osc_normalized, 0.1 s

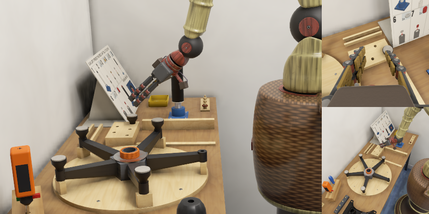R 610 -113 152, 72 -13 -68, -18 -98 0, 51. Base. Camera 87 1429 582, 27 -92 -28, -96 -27 -4

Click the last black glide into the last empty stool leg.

[0.077, -0.093, -0.050, -0.004, 0.006, -0.036, 0.23, 0.000, 0.000, 0.000]
